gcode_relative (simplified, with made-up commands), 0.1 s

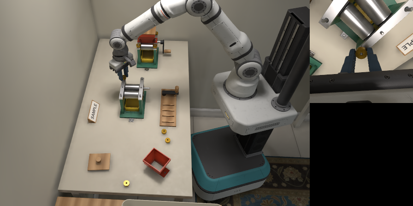R 604 -192 148, -1 0 -100, 86 52 0, 24. Base. Camera 711 799 1142, -16 -61 -77, -96 26 -1

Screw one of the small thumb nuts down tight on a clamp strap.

G91 G1 X0.0 Y0.0 Z0.0 A-0.1 B0.1 C-12.2 S0.0
